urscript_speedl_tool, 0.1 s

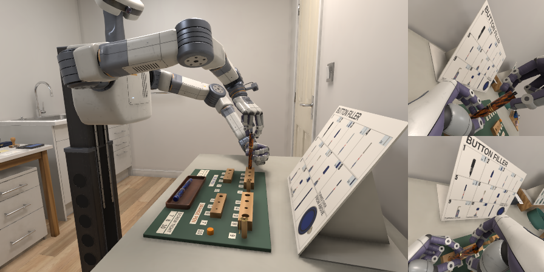R 169 155 838, -3 100 1, 51 3 -86, 22, tips 15 29 124, 24 65 126, 6 66 125, -10 41 61, -22 40 54. L 171 233 842, -58 -1 -81, -81 -8 58, 8, tips 15 -34 124, 24 -57 126, 5 -58 125, -10 -43 56, -22 -41 51. Base. Camera 1121, -1 18 98, 100 3 0

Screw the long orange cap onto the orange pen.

speedl(in_tool([0.000, 0.000, 0.000, -0.03, -0.01, -1.86]), a=5) # right
rq_move(197) # right
set_thumb([0.000, 0.000, 0.000]) # right
set_index([0.000, 0.000, 0.000]) # right
set_middle([0.000, 0.000, 0.000]) # right
set_ring([0.000, 0.000, 0.000]) # right
set_little([0.000, 0.000, 0.000]) # right
speedl(in_tool([0.000, 0.000, 0.000, 0.00, 0.00, 0.00]), a=5) # left
rq_move(255) # left
set_thumb([0.000, 0.000, 0.000]) # left
set_index([0.000, 0.000, 0.000]) # left
set_middle([0.000, 0.000, 0.000]) # left
set_ring([0.000, 0.000, 0.000]) # left
set_little([0.000, 0.000, 0.000]) # left
set_base([0.000, 0.000, 0.00])
